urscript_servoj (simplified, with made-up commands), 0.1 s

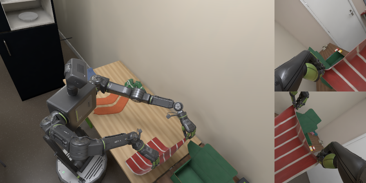R joints 118 16 -122 85 55 -53 72, 661 -64 1131, 39 -19 -90, 91 24 34, 0, tips 16 49 123, 23 55 127, 4 49 124, -13 47 121, -28 49 110. L joints 89 11 -22 12 66 -52 -53, 791 215 1135, 38 -19 -90, -75 51 -42, 0, tips 16 -37 123, 23 -46 124, 4 -45 125, -12 -47 122, -27 -49 110. Torso joints 469. Base. Camera 654 -586 2217, -23 66 -72, 88 46 14
right: servoj([2.0547, 0.2850, -2.1252, 1.4914, 0.9622, -0.9189, 1.2645])
right: rq_move(255)
right: set_thumb([0.016, 0.049, 0.123])
right: set_index([0.023, 0.055, 0.127])
right: set_middle([0.004, 0.049, 0.124])
right: set_ring([-0.013, 0.047, 0.121])
right: set_little([-0.028, 0.049, 0.110])
left: servoj([1.5499, 0.1991, -0.3853, 0.2090, 1.1488, -0.9151, -0.9294])
left: rq_move(255)
left: set_thumb([0.016, -0.037, 0.123])
left: set_index([0.023, -0.046, 0.124])
left: set_middle([0.004, -0.045, 0.125])
left: set_ring([-0.012, -0.047, 0.122])
left: set_little([-0.027, -0.049, 0.110])
set_torso([0.469])
set_base([0.000, 0.000, 0.0000])

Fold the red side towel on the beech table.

right: servoj([2.0211, 0.2859, -2.1287, 1.4936, 0.9131, -0.9143, 1.3019])
right: set_thumb([0.020, 0.082, 0.102])
right: set_index([0.018, 0.028, 0.114])
right: set_middle([0.005, 0.040, 0.119])
left: servoj([1.4858, 0.2158, -0.3864, 0.2934, 1.1399, -0.9115, -0.9046])
left: set_thumb([0.017, -0.049, 0.119])
left: set_index([0.020, -0.037, 0.120])
left: set_middle([0.005, -0.042, 0.122])
left: set_little([-0.028, -0.050, 0.110])
set_base([0.000, 0.000, -0.0001])
